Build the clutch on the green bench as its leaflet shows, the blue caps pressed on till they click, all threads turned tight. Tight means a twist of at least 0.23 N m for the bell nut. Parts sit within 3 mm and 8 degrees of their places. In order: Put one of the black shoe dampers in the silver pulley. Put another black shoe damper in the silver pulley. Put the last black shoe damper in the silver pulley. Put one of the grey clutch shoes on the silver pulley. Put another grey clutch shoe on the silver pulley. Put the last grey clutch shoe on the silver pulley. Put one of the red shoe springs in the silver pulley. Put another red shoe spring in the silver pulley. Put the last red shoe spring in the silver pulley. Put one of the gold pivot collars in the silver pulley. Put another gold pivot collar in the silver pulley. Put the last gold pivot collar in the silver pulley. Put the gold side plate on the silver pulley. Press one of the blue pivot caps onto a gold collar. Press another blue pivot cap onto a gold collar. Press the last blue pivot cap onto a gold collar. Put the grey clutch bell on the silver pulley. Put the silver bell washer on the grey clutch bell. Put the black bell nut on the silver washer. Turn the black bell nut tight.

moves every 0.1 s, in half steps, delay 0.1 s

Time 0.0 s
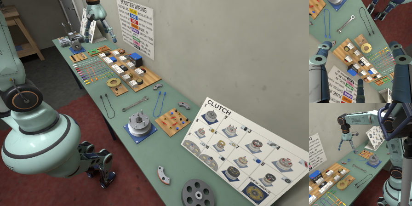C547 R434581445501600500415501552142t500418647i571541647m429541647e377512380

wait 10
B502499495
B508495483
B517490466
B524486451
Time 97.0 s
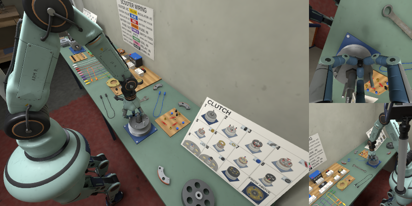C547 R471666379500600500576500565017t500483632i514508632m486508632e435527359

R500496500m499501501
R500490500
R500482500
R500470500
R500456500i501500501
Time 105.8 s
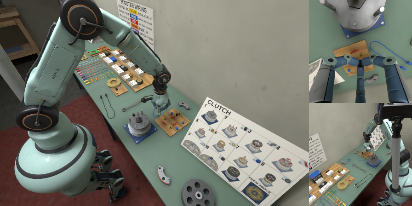C547 R505657380501600500518499598007t500488632i510505632m491505632e447528360

R427454449499482502500
R424454447499482502500
R427466451499480502500
R435484455499480502500
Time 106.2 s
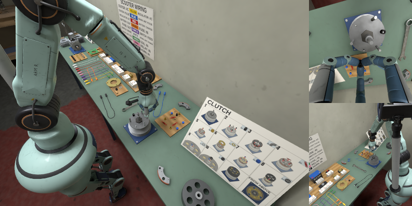C547 R488647368501600500504500600007t500488632i510505632m491505632e431518353

R447510461499480502500
R458538471501478502500t500505497i494496496m506496496
R472554481500480500500t500504498i496496497m504497497
R486556489498486501500
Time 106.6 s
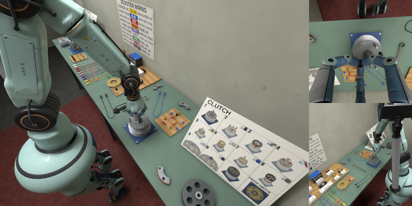C547 R477652361500600501488499599007t500488632i510505632m491505632e430517352

R494546495498490501500i495496496
R498532499
R498518501500498500500
hold
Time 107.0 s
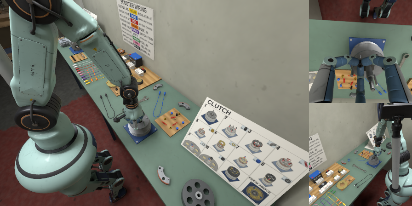C547 R476660360500600500481500598007t500488632i510505632m490505632e437520353

hold
hold
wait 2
R500502500
R499504498
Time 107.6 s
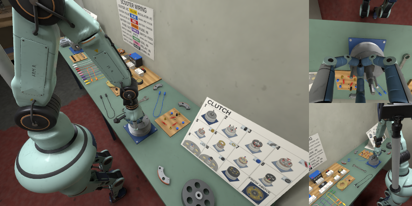C547 R476661360500600500481500598007t500488632i510505632m490505632e437521354

R499506498
R500508500
R500510500
R500510500
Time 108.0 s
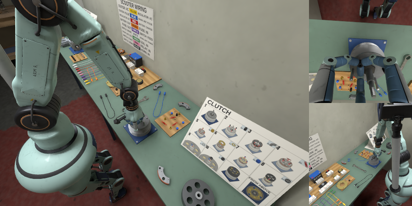C547 R476663360500600500481500598007t500488632i510505632m490505632e439521354

R500510500
R500508500
R500508500
R500510500
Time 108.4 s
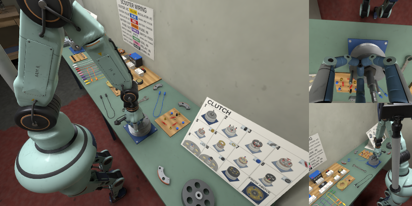C547 R476665360500600500481500598007t500488632i510505632m490505632e441523354

R500508500
hold
hold
Rt500503498i497498498m503497498
Rt500501499i499499499m501499499
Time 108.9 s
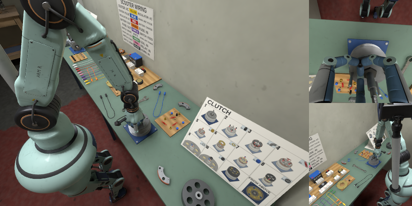C547 R476666360500600500481500598007t500488632i510505632m490505632e442523355

Rt500499500i501500500m499501500
Rt500497500i503501500m497502500
Rt500495500i504502500m496503500
Rt500494500i506504500m494503500
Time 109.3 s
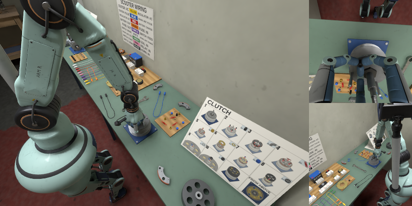C547 R476666360500600500481500598011t500486632i512506632m488507632e442523355

Rt500497500i504503500m496502500
hold
hold
hold
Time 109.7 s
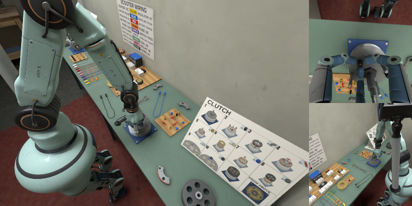C547 R476666360500600500481500598021t500482632i516509632m484509632e442523355

R500498500
R500492500
R500482500
R500464500500504500500
R502446501500510500500
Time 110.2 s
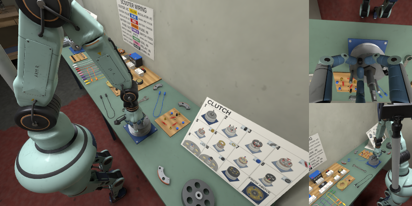C547 R476661360500600500482500598021t500482632i516509632m484509632e437521353

R507430504500526500500
R517424509500542500500
R532440516500548500500
R545466524501550502500
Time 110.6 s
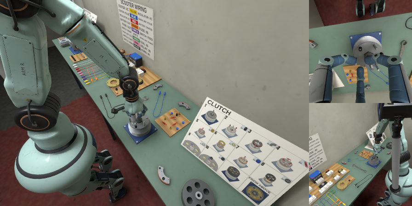C547 R479646362500600500510500600021t500482632i516509632m484509632e427515351

R562496534501550502500
R577520542500552500500
R587542549500552500500
R595556553500552500500
